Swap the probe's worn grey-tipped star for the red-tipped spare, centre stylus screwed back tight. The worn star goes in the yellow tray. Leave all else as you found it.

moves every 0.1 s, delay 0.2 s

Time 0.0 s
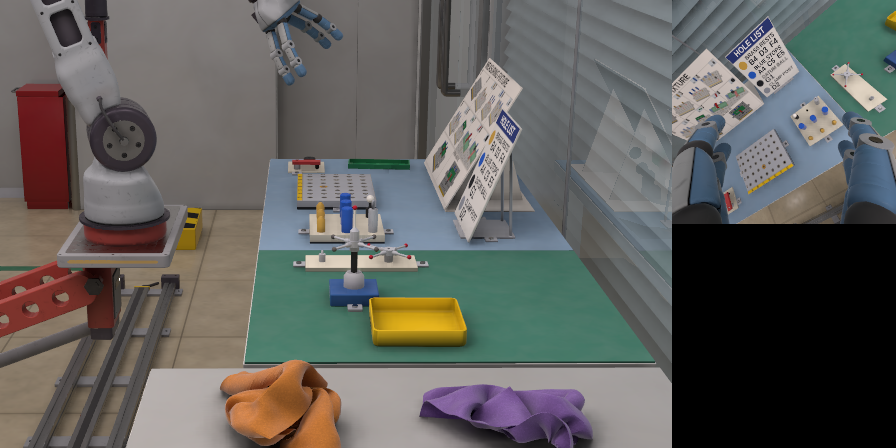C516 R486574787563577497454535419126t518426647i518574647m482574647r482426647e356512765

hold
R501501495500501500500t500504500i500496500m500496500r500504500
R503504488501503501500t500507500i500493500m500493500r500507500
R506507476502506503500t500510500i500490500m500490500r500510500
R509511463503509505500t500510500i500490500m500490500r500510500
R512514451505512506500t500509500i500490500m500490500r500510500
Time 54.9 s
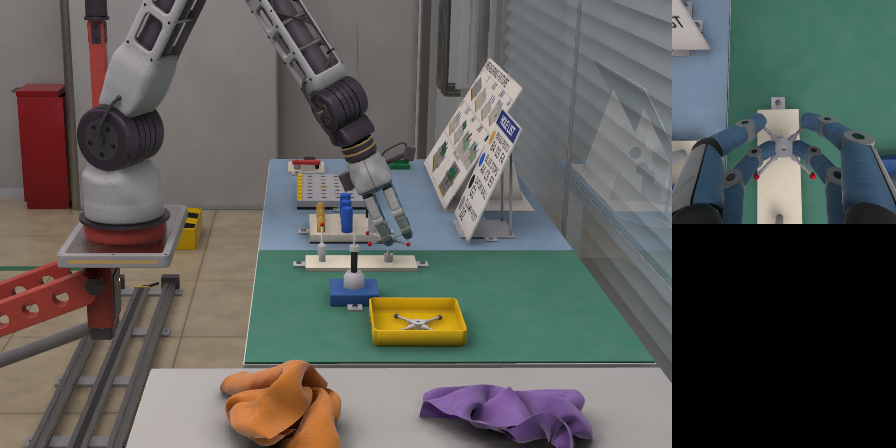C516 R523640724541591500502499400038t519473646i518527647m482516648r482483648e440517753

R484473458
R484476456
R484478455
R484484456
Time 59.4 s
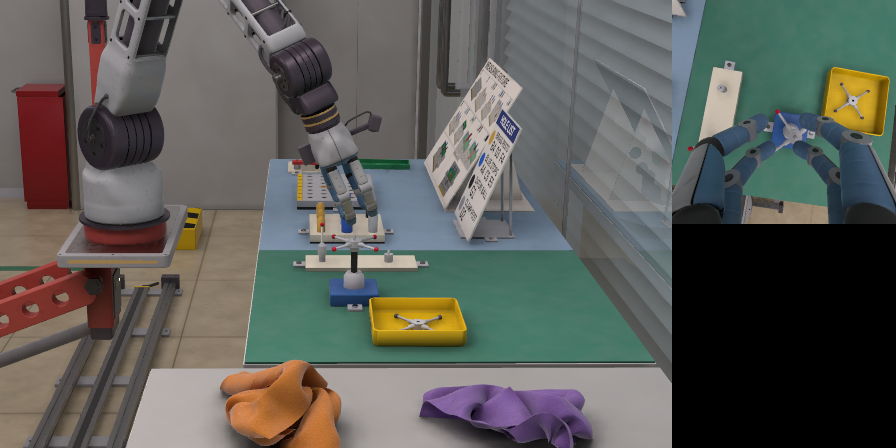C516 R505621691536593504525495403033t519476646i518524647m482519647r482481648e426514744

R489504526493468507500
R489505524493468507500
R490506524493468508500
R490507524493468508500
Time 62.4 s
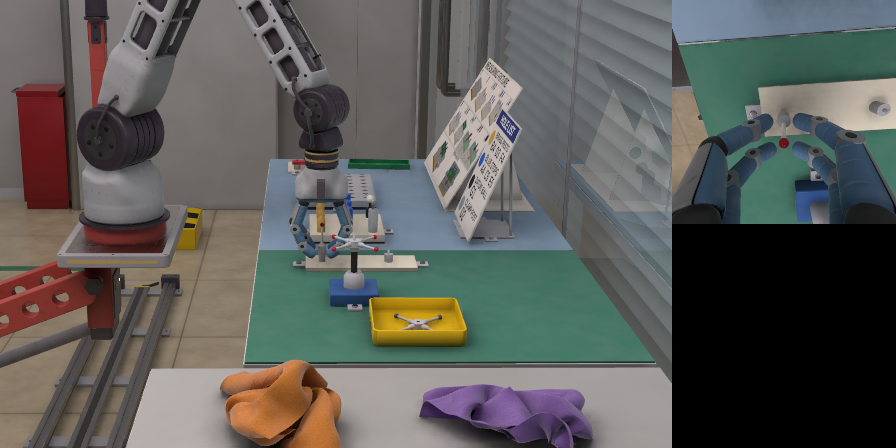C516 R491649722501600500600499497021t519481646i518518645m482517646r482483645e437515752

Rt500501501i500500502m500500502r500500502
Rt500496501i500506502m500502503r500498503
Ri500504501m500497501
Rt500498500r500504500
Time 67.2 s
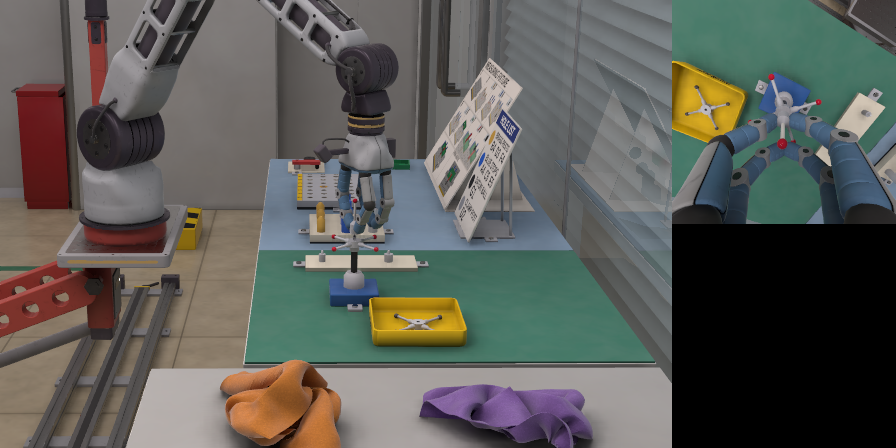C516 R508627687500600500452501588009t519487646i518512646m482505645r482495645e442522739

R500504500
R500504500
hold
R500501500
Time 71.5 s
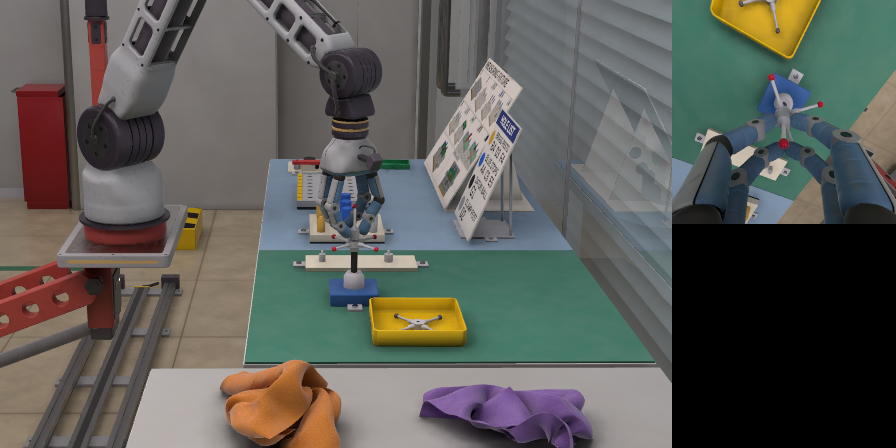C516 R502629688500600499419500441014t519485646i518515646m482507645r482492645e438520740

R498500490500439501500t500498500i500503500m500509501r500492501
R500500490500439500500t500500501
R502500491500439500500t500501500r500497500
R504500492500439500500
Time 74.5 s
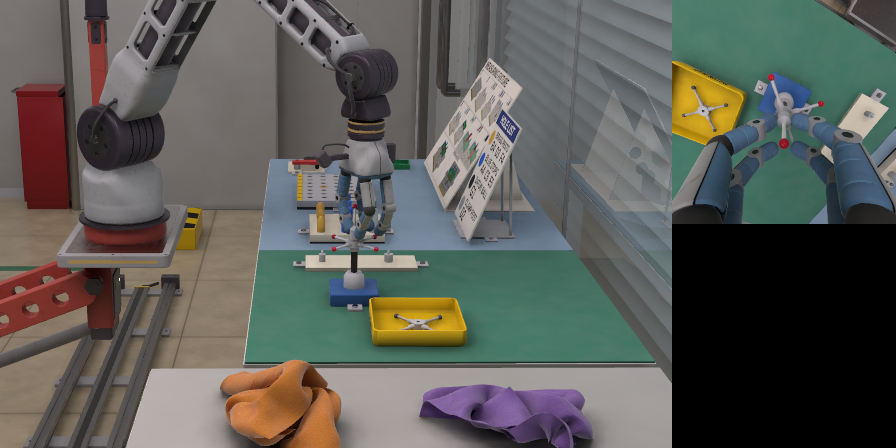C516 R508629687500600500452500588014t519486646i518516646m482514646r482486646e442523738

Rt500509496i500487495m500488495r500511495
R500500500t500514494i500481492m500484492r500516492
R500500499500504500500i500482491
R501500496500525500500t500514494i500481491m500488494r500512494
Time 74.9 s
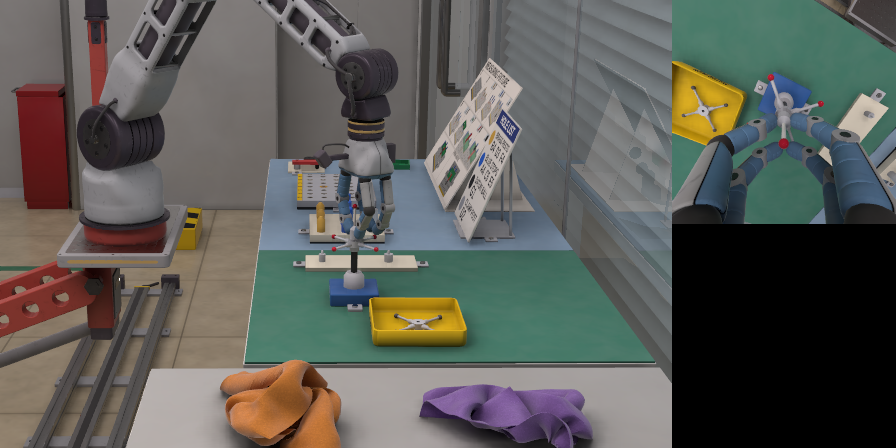C516 R508629687500600500452500588011t519487646i518514646m482508645r482492644e442523738

R502500493500547500500
R501500491500558500500
R499500490500561500500
R497499491500561500500
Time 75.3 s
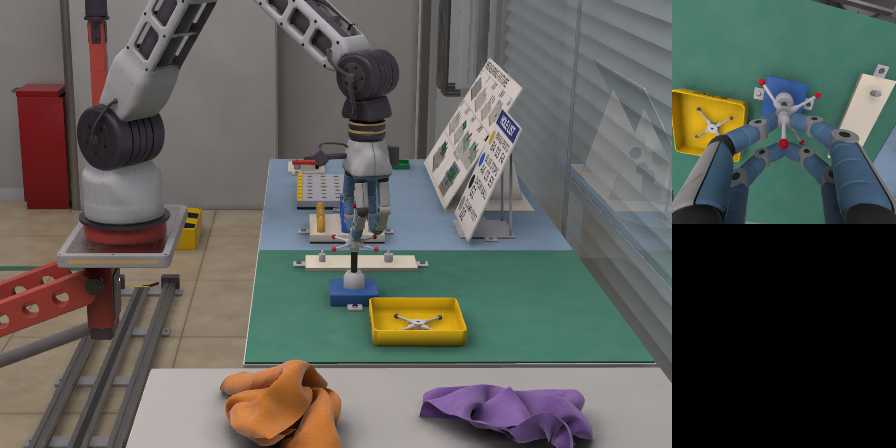C516 R509629685500600500486500599010t519488646i518513646m482506644r482494643e443523737

R495499492500561500500
R493500493500561500500
R491500495500561500500
R491499497500561500500
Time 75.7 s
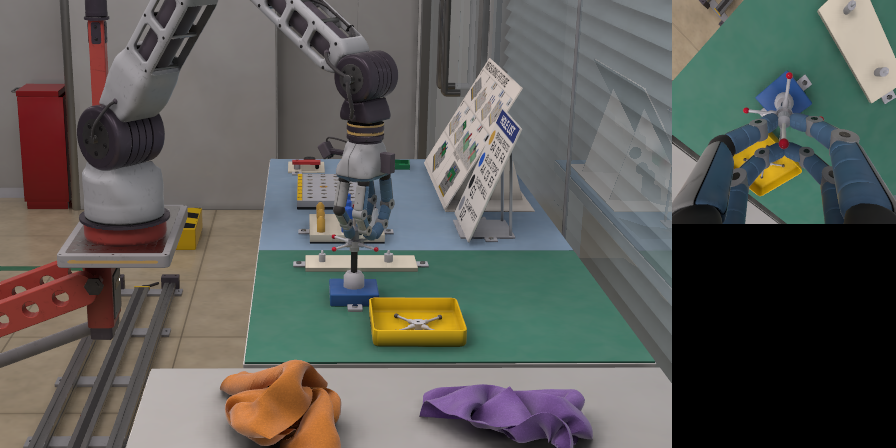C516 R507629681500600500576500565010t519488646i518513646m482506644r482494643e442524735

R490499499500561500500
R490500501500561499500
R491500503500561499500
R492499505500561500500
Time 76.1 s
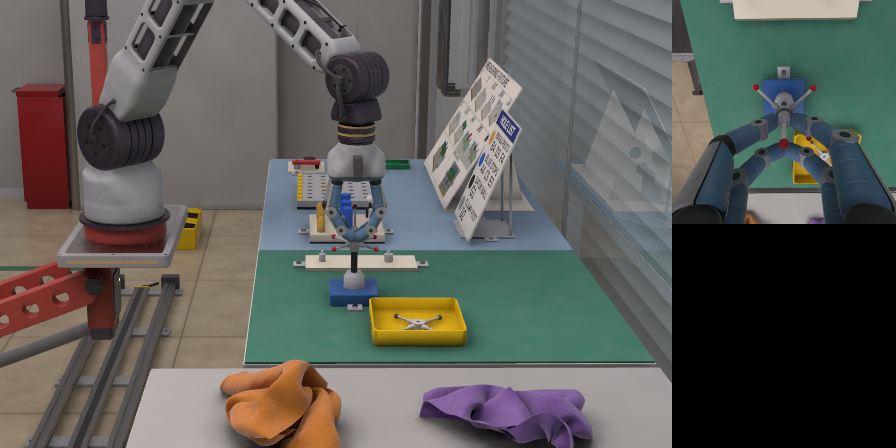C516 R504629680500600500600500492010t519488646i518513646m482506644r482494643e440523735

R493500507500561500500
R495500508500561500500
R497500509500561500500
R499499510500561500500
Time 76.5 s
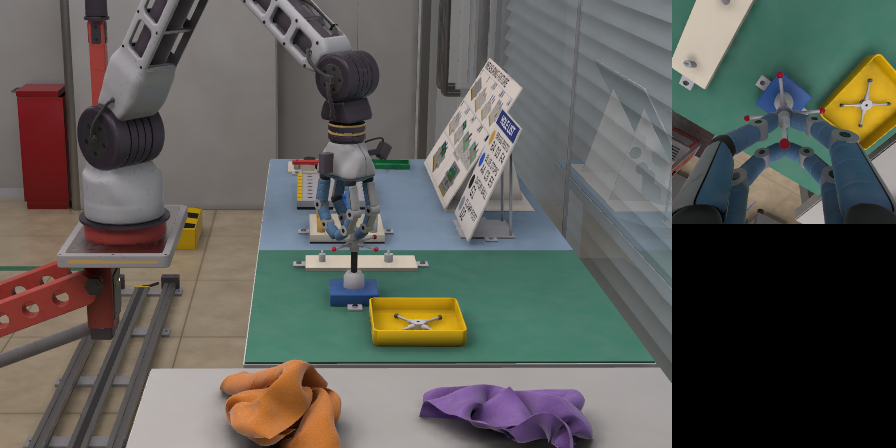C516 R500629682500600499556499417010t519488646i518513646m482506644r482494643e438521737

R501500510500561499500
R503500509500561499500
R505500508500561499500
R507499506501561500500
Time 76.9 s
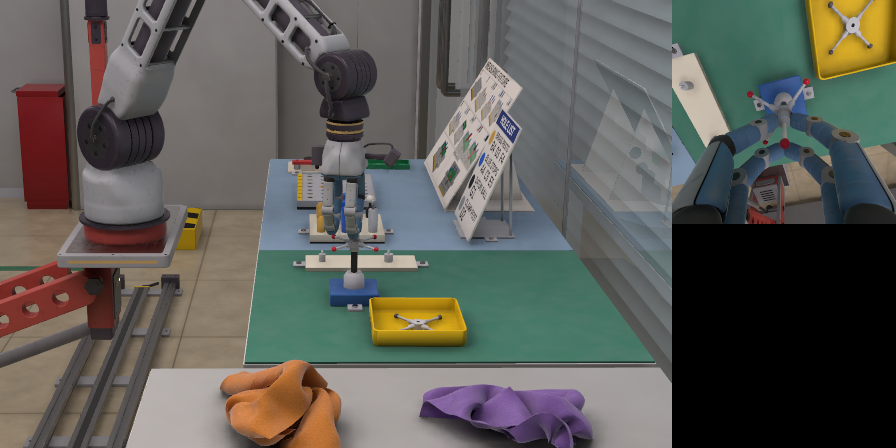C516 R500629686500600499470499405010t519488646i518513646m482506644r482494643e437520739

R508499505501561500500
R509500503500561500500
R509500501500557500500
R506500500500536500500
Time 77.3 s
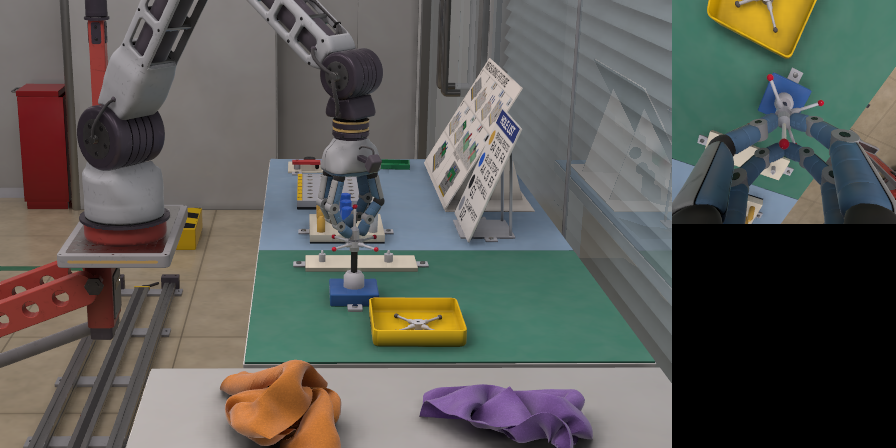C516 R503629689500600500407500464010t519488646i518513646m482506644r482494643e438520740

R502500500500514500500
hold
hold
R499499500500499500500t500510496i500485494m500491496r500509496
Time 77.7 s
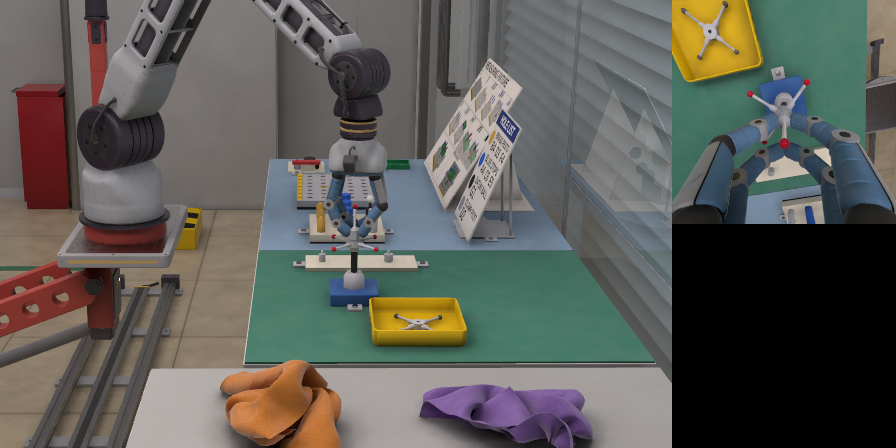C516 R505629689500600500402500518010t519488646i518513646m482506644r482494643e440521740

R499499500500495500500t500503499i500495499m500497499r500503499
R496500500500474500500t500499500i500501500m500501500r500499500
R492500500499452500500
R491500498499442500500t500499500m500501500r500499500
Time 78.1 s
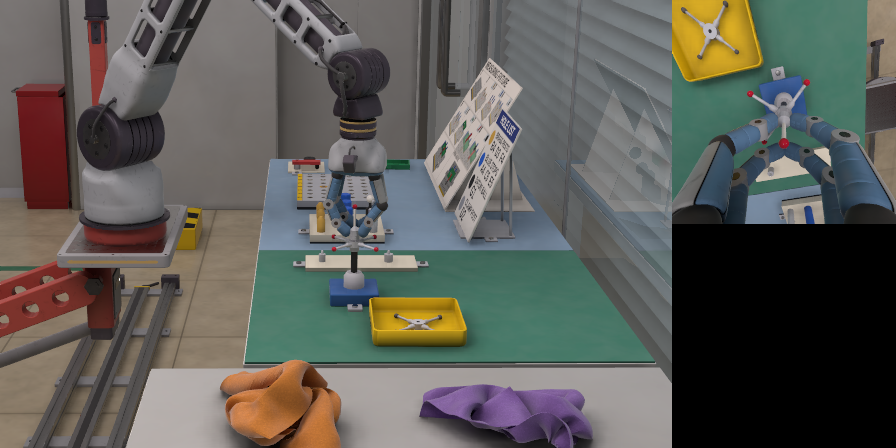C516 R505629689500600500401500516010t519487646i518514646m482506644r482494644e440521740

R491500496500440500500i500501500
R492500494500439500500t500497500i500503500m500503500r500497500
R494500492500439500500t500496500i500504500m500504500r500496500
R496500491500439501500t500496499i500503499m500504500r500496500
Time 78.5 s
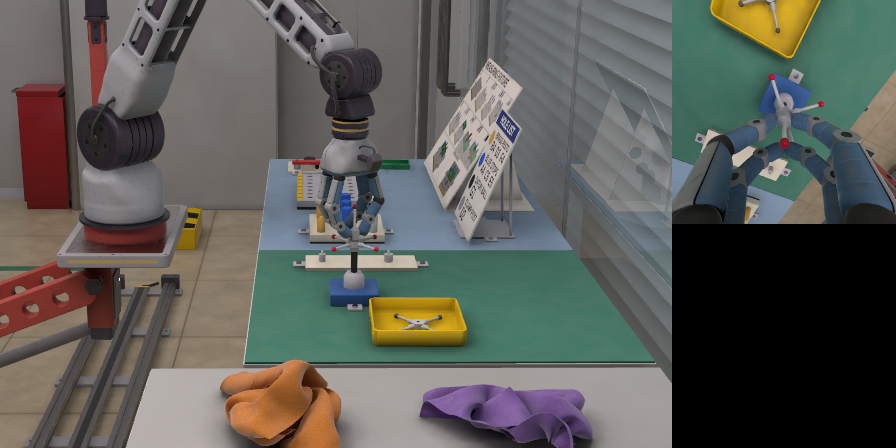C516 R502629688500600499419500442014t519486647i518515646m482508644r482492644e438520740

R498500490500439501500t500498500i500501500m500506502r500494502
R500500491500439500500m500506502r500494502
R502500491500439500500m500506502r500494502
R504500491500439500500m500504501r500496501
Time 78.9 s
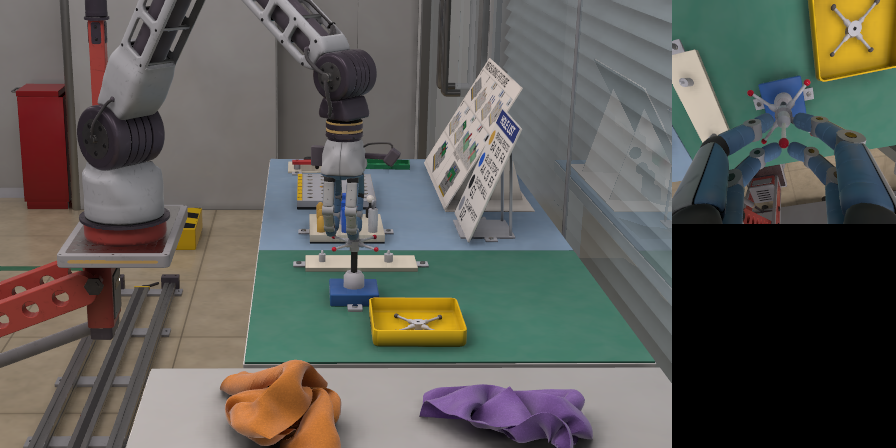C516 R500629685500600499495499400021t519481646i518519646m482512644r482488644e437520739

R506500492500439500500r500497501
R508501494500439500500m500502500
R509500496499439500500
R509500498499439500500
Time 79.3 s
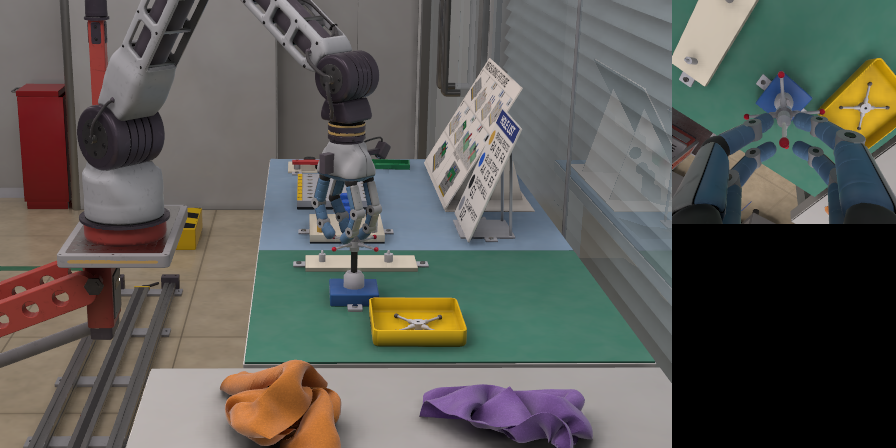C516 R501629681501600500575499434021t519481647i518519646m482518646r482482646e438522736

R510499500500439501500
R510500502500440501500
R509500505500440500500
R507500506500439500500
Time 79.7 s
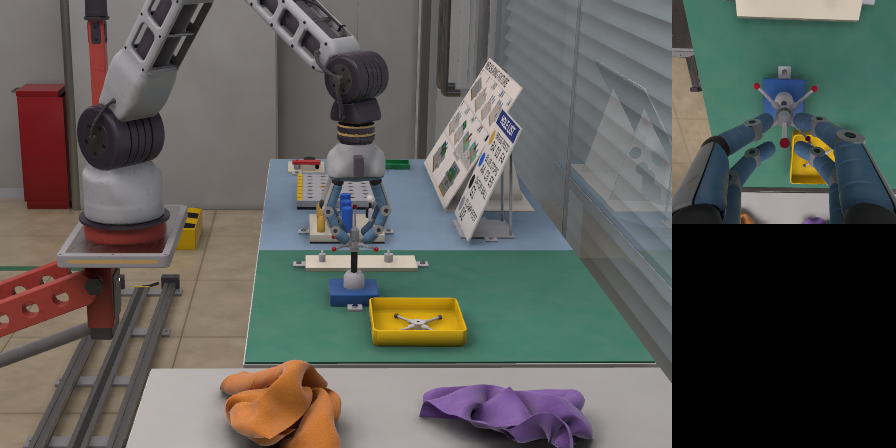C516 R505629680500600500598500518021t519481647i518519646m482519646r482482647e441524735

R506500507500439500500
R504500509500439500500
R502500510500439500500
R500500510499439500500
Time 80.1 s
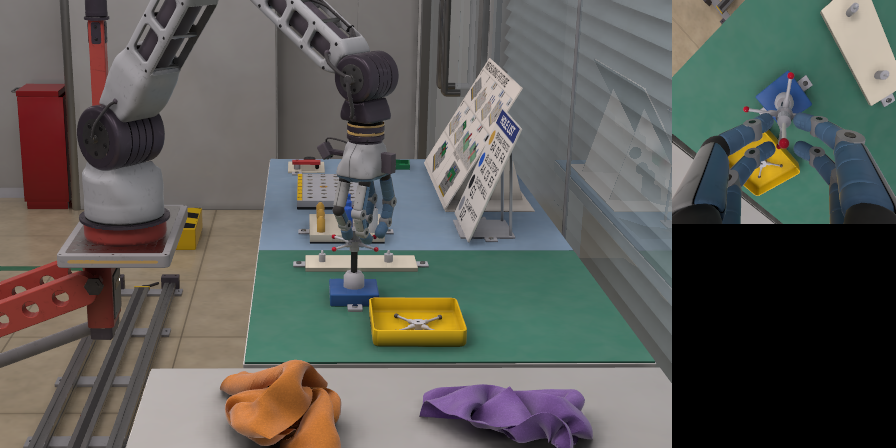C516 R509629683500600500538500593021t519481647i518519646m482519646r482481647e443524736

R498500508499444500500
R498500505500464500500
hold
R500500500500498500500
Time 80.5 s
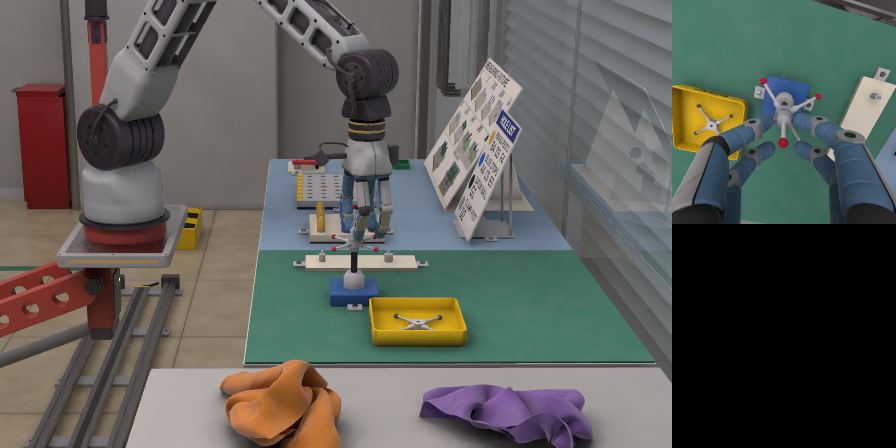C516 R509629686501600499463501593021t519481647i518519646m482519646r482481647e442523738

R500500500
Rt500502500i500499500m500499500r500502500
Rt500505500i500495500m500496500r500505500
Rr500505500
Rt500505500i500495500m500496500r500505500
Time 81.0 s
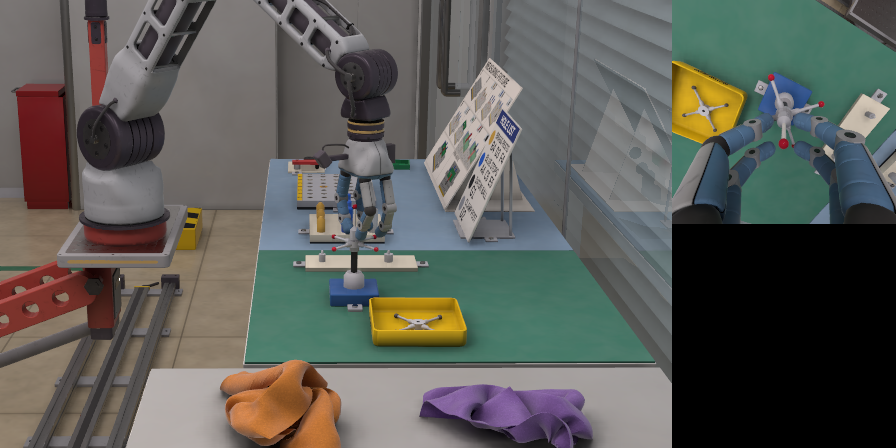C516 R508629687501600499452501588021t519482647i518518646m482519646r482482647e442523738

Rt500505500i500495500m500496500r500505500
Rt499500500i500500499m500496500
Rm500496501
Rt500506497i500491497m500495498r500506497
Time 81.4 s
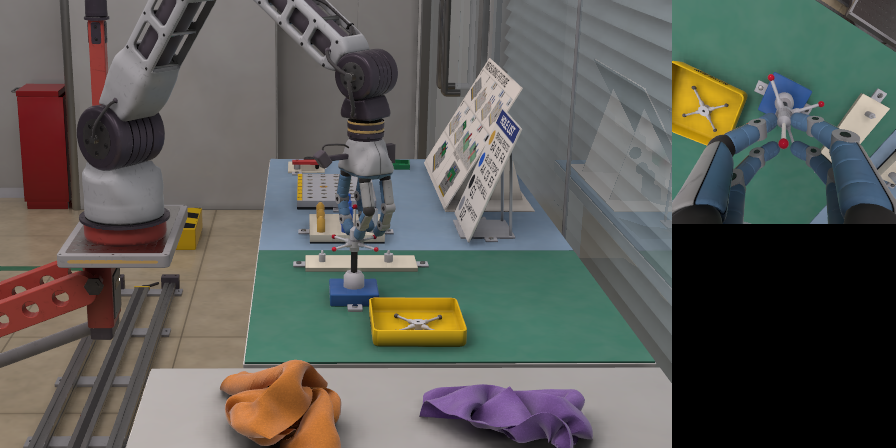C516 R508629687501600499452501588012t519487647i518515647m482514646r482488647e442523738

Rt500512495i500484494m500488494r500513493
Rt500516494i500478491m500484491r500518491
R500500499500504500500t500515494r500514493
R501500496500525500500m500488494r500512494
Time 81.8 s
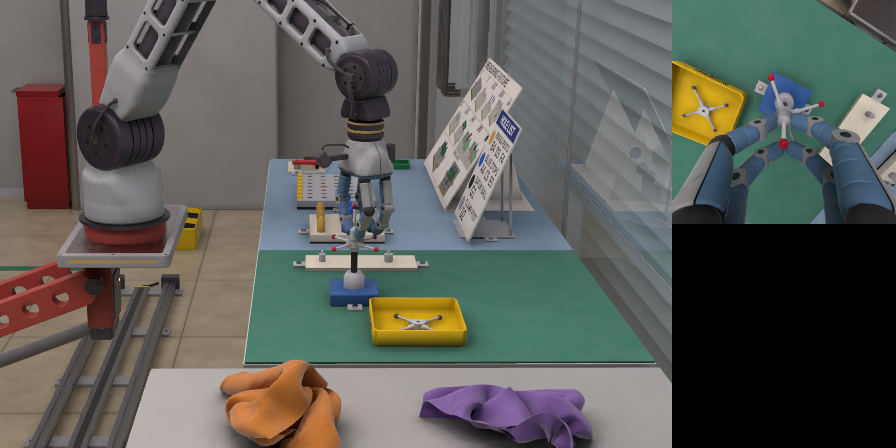C516 R508629687501600499452501588011t518487646i518514646m482508645r482494644e442523738

R502500493500547500500
R501500491500558500500
R499500490500561500500
R497500491500561499500
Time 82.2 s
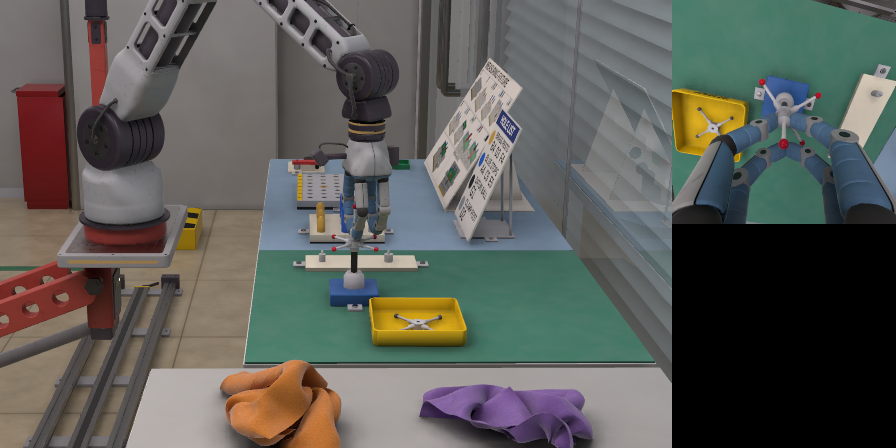C516 R509629685500600499486501599010t518488647i518513646m482507644r482496643e443523737

R495500492500561499500
R493500493500561500500
R492500495501561500500
R491500497500561499500
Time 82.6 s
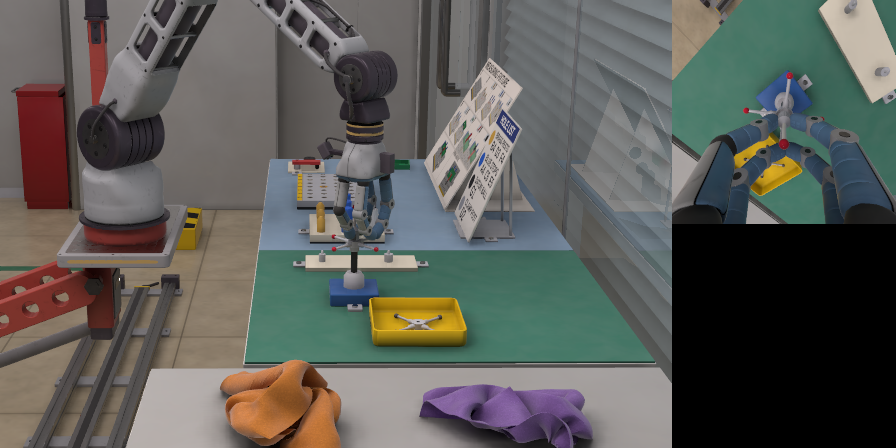C516 R508629681501600499568500573010t518488647i518513646m482507644r482496643e442524736

R490500499500561499500
R491500501500561500500
R491500503500561500500
R492500505500561500500
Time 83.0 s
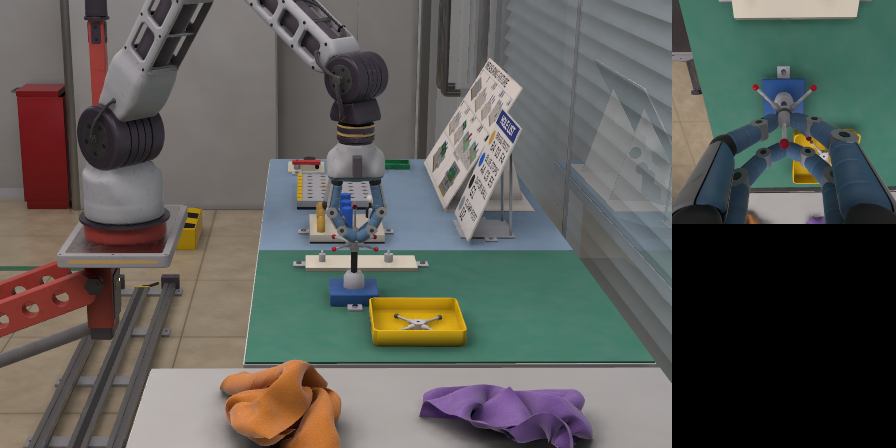C516 R503629680501600499598499481009t518488647i518513646m482507644r482496643e440523736

R493500507500561500500
R495500508500561500500
R497500509500561499500
R499500510500561499500
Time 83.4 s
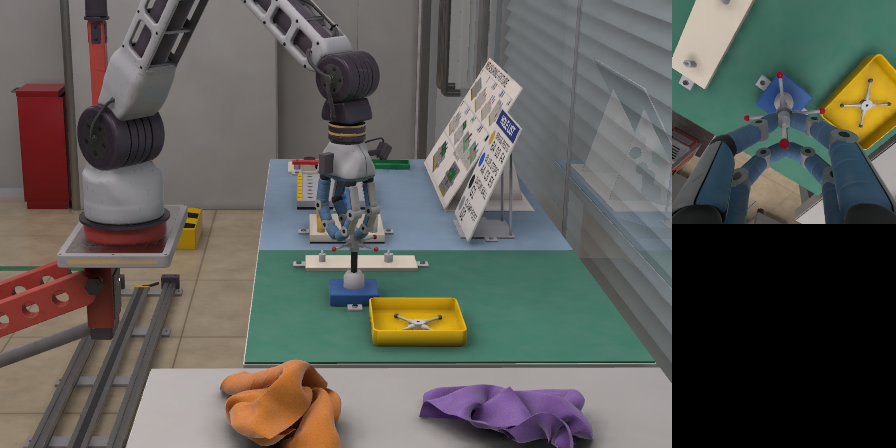C516 R500629682500600499556499417010t518488647i518513646m482507644r482496643e438521737

R501500510500561500500
R503500509501561500500
R505500508500561499500
R507500506500561500500
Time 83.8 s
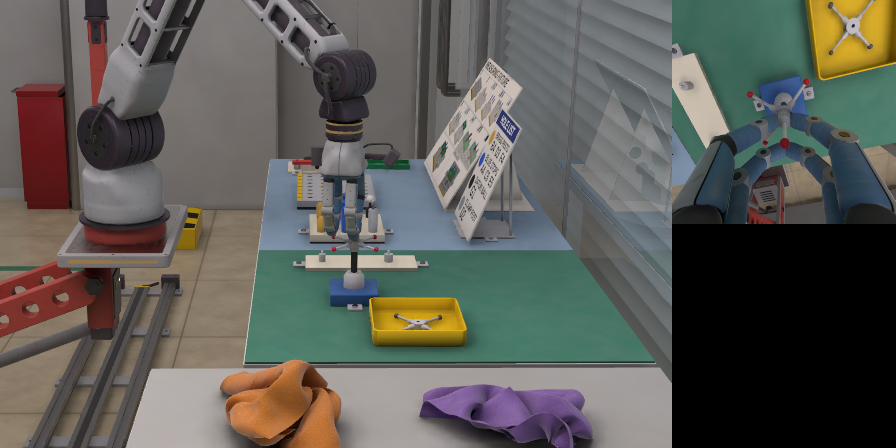C516 R500629686500600499470499405010t518488647i518513646m482507644r482496643e437520739

R508500505500561500500
R509500503500561500500
R509500501500557499500
R506500500500536499500
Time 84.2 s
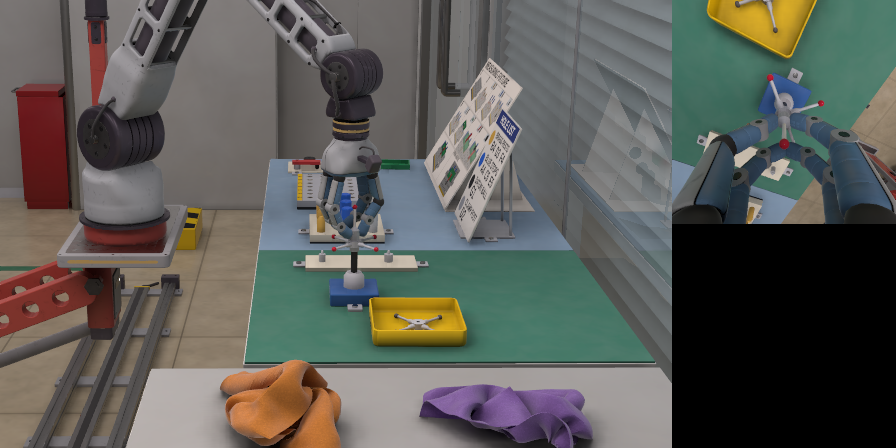C516 R503629689500600499407500464009t518488647i518513646m482507644r482496643e438520740

R502500500500514500500
hold
hold
R500500500500499500500t500511495i500484493m500491496r500509496
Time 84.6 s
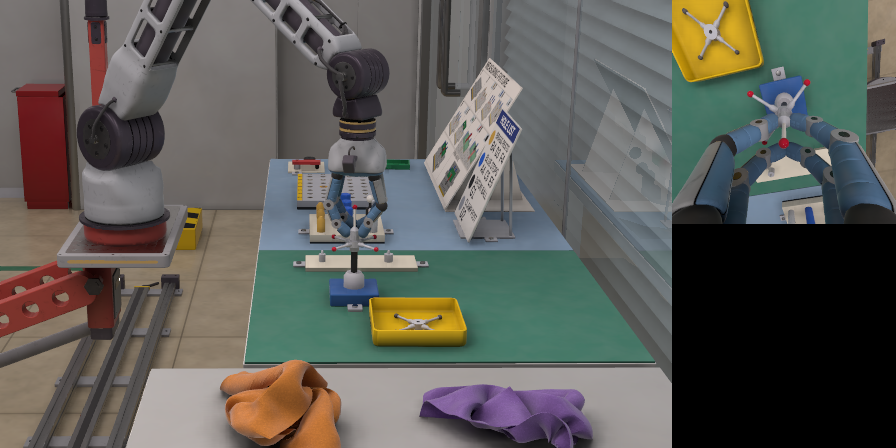C516 R505629689500600499402501518009t518488647i518513646m482507644r482496643e440521740

R499500500500495500500t500504499i500494498m500497499r500503499
R495500500500474500500t500499500i500501500m500501500r500499500
R492500499500452500500
R491500498500442500500t500499500i500501500
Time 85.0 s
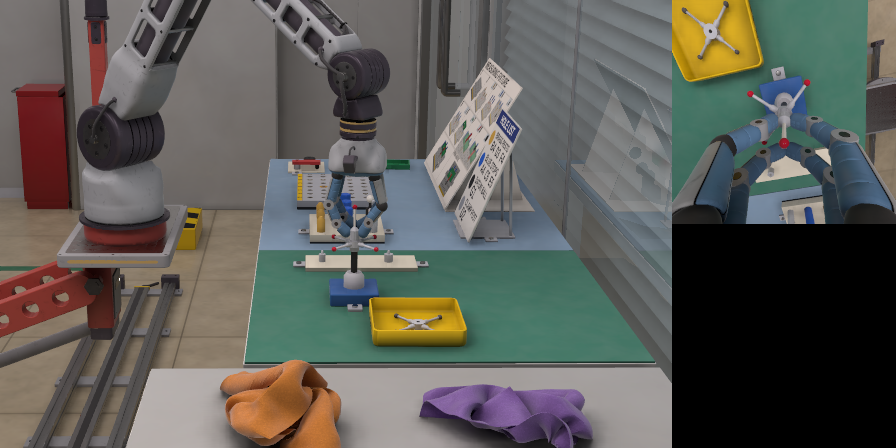C516 R505629689500600499401500516010t518488647i518514646m482507644r482496644e440521740

R491500496500440500500m500501500r500499500
R492500494500439500500t500497500i500503500m500503500r500497500
R494500493500439501500t500494499i500505500m500506501r500492501
R496500491500439501500t500495499i500504500m500507502r500490502
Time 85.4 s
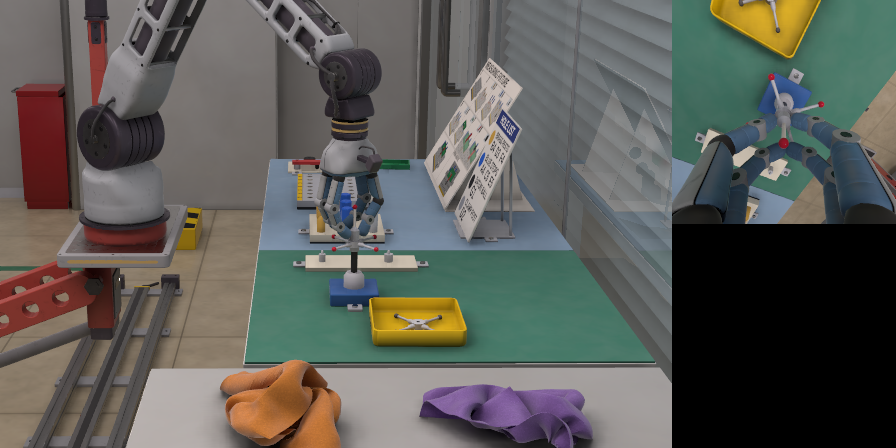C516 R502629688501600499419500442014t518485647i518515647m482509644r482494644e438520740

R498500490500439500500t500498500i500502500m500506502r500491502
R500500490500439500500m500505501r500494502
R502500491500439500500t500501500r500496501
R505500492500439500500
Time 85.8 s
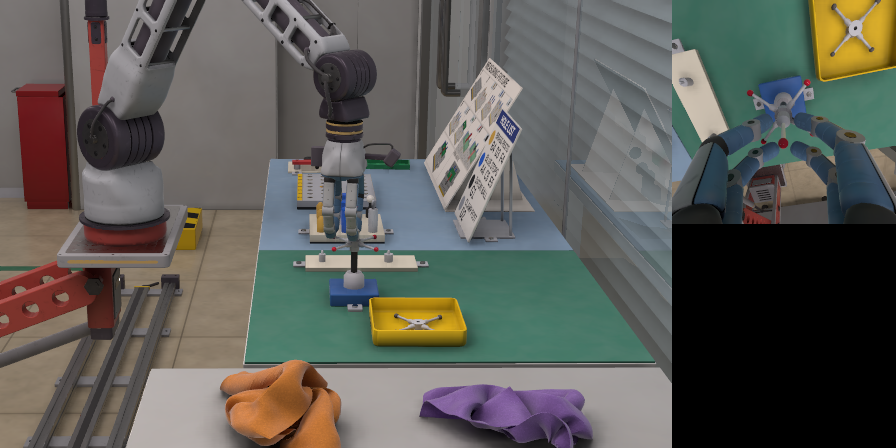C516 R500629684501600500506500400023t518480647i518519647m482516646r482484646e437520738

R506500493499439500500
R508500494499439500500
R509500495500440500500
R509500498500440501500
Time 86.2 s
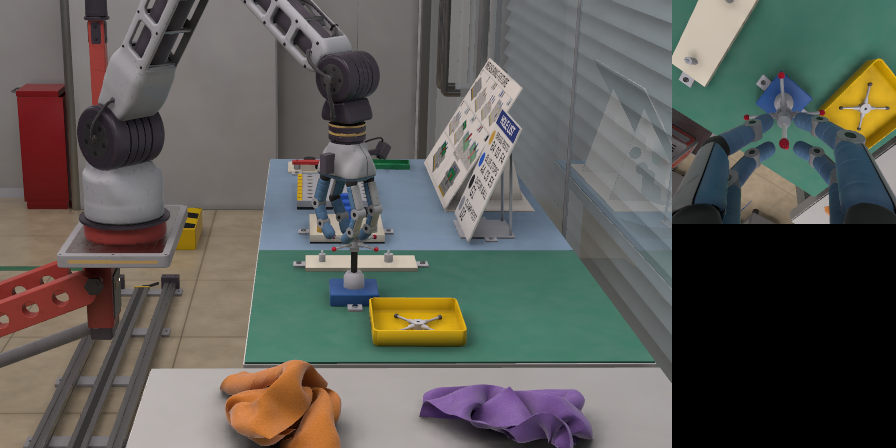C516 R501629681501600499575499434022t518481647i518519647m482519646r482481646e439522736

R509500500500439501500
R510500503500439500500
R509501504500439500500
R507500506500439500500
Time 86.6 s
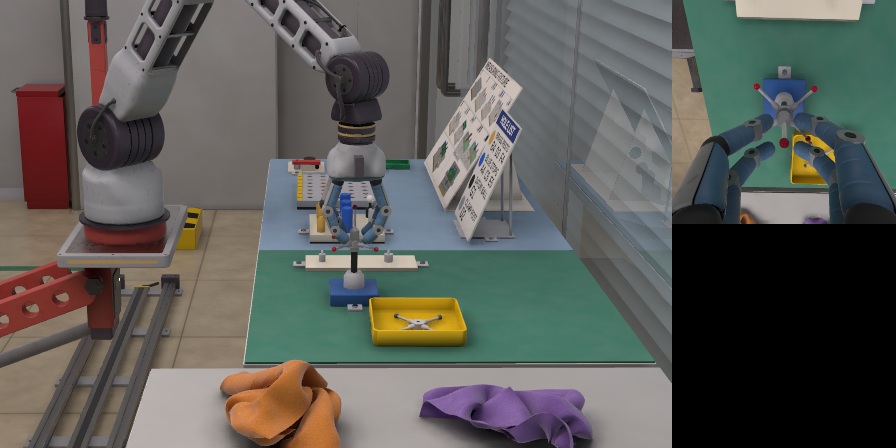C516 R505629680500600500598500517022t518481647i518519647m482519646r482481646e441524735

R506500507500439500500
R504499509500439500500
R502500510499439500500
R500500510499440500500
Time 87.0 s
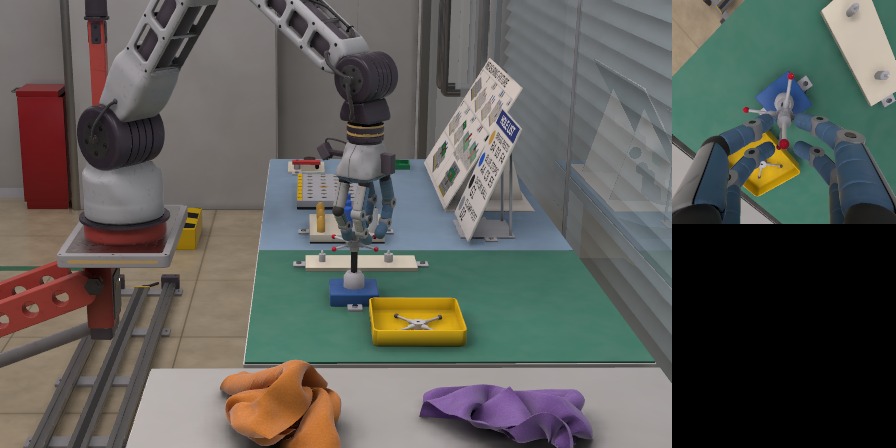C516 R508629682500600500548500588022t518481647i518519647m482519646r482481646e443524736

R498500508500444500500
R498500505500464501500
R499500502500486500500
hold
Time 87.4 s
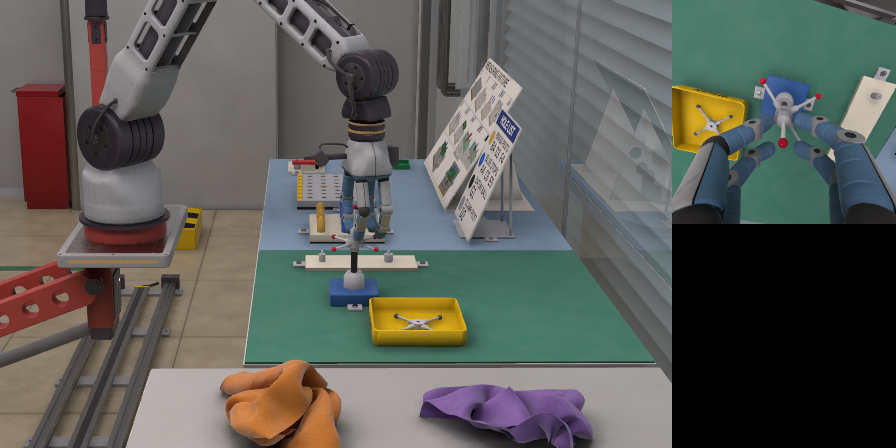C516 R509629686501600499463501593022t518481647i518519647m482519646r482481646e442523738

hold
Rt500502500i500498500m500499500r500501500
Rt500505500i500495500m500496500r500505500
Ri500495500
Rt500505500i500494500m500496500r500505500
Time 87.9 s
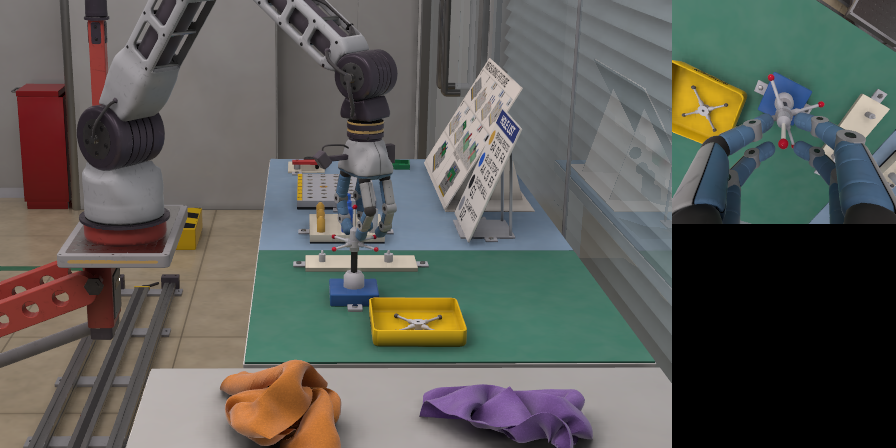C516 R508629687501600499452501588022t518482647i518519647m482519646r482481646e442523738

Rt500505500i500494500m500496500r500505500
Rt501500500i500499500m500496501r500504500
Rt500499499m500496500
Rt500506497i500491496m500495497r500506497
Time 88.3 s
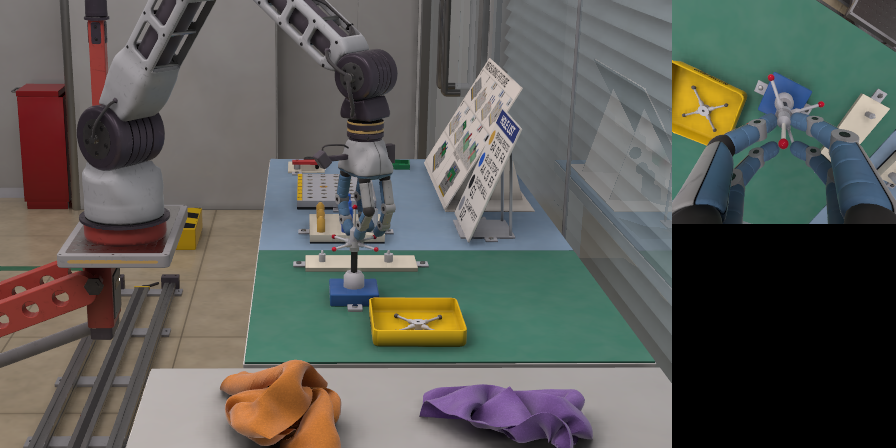C516 R508629687501600499452501588012t518486647i518514647m482514646r482487646e442523738

Rt500512495i500483493m500489494r500512494
Rt500516494i500477490m500484492r500517492
R500500499500504500500i500478490m500487494
R502500496500525500500r500512494
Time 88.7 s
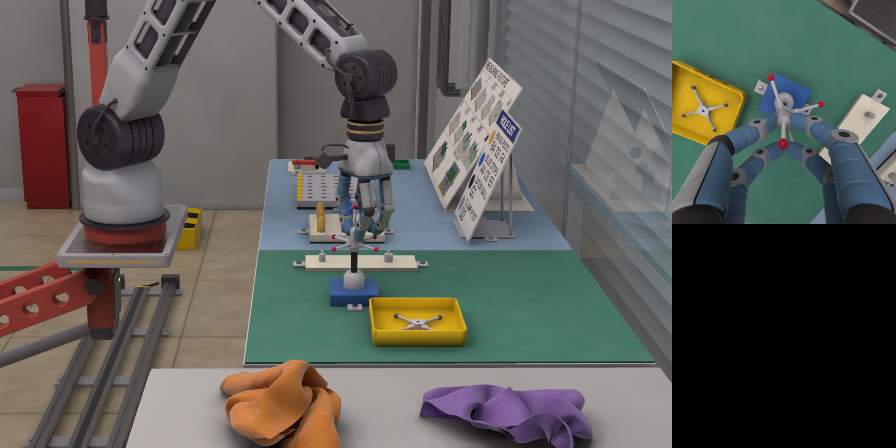C516 R508629687501600499452501588011t518487646i518513647m482508644r482494644e442523738

R502500493500548500500
R501500491500559500500
R499500490500560500500
R497500491500561500500
